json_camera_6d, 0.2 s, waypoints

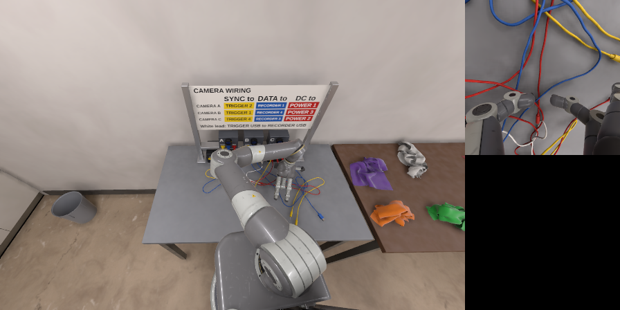R 282 165 1063, -11 71 69, -12 68 -72, 26, tips 0 -25 158, 30 125 157, 0 23 160, -30 125 157. Base. Camera 984, 0 -62 -79
{"arm": {"position": [0.282, 0.165, 1.063], "rotation": [0.986, 0.167, -0.009, -0.122, 0.683, -0.720], "gripper": 0.026, "thumb": [0.000, -0.025, 0.158], "index": [0.030, 0.125, 0.157], "middle": [0.000, 0.023, 0.160], "ring": [-0.030, 0.125, 0.157]}, "base": [0.000, 0.000, 0.000]}

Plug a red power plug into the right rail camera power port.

{"arm": {"position": [0.287, 0.167, 1.064], "rotation": [0.990, 0.135, -0.042, -0.124, 0.684, -0.719], "gripper": 0.026, "thumb": [0.000, -0.025, 0.158], "index": [0.030, 0.125, 0.157], "middle": [0.000, 0.024, 0.160], "ring": [-0.030, 0.125, 0.156]}, "base": [0.000, 0.000, 0.000]}
